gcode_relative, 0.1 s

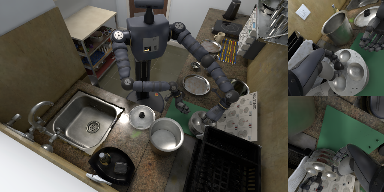R 596 150 116, 80 56 -20, -17 -11 -98, 18, tips 15 30 124, 21 64 126, 4 63 125, -13 64 122, -28 66 109. L 702 228 155, 0 1 -100, -36 93 0, 27, tips 15 -27 125, 26 -70 126, 8 -68 126, -10 -43 56, -22 -42 51. Base. Camera 1011 -303 1028, -56 16 -81, 26 96 1

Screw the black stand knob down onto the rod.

T2 G91 G1 X-0.7 Y-0.2 Z0.4 A0.4 B0.0 C6.8 S31.6
T2 M100 (thumb) -0.3 1.5 0.2
T2 M100 (index) 0.1 -1.3 0.2
T2 M100 (middle) -0.5 -1.5 0.4
